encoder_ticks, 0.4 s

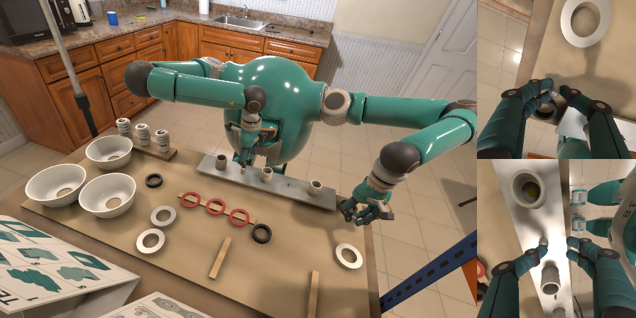R joints 121 41 -74 124 108 -84 -69, 292 7 954, -9 0 -100, -100 3 9, 28, tips 0 -22 144, 12 23 147, -12 23 147. L joints 71 106 -45 126 -75 84 -29, 374 363 936, -2 0 -100, 33 -94 0, 8, tips 0 12 145, 12 -13 146, -12 -13 146. Torso joints 416. Base. Camera 864 139 1462, -73 -20 -65, -35 93 9
3424,2510,1205,3459,3276,1089,1263,28,0,-22,144,12,23,147,-12,23,147,2859,3259,1536,3476,1195,3003,1722,8,0,12,145,12,-13,146,-12,-13,146,416,0,0,2048

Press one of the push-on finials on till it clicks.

3407,2503,1190,3460,3258,1098,1263,30,0,-25,146,12,23,147,-12,22,147,2859,3260,1537,3475,1197,3003,1721,0,0,5,142,12,-8,144,-12,-6,144,415,0,0,2048
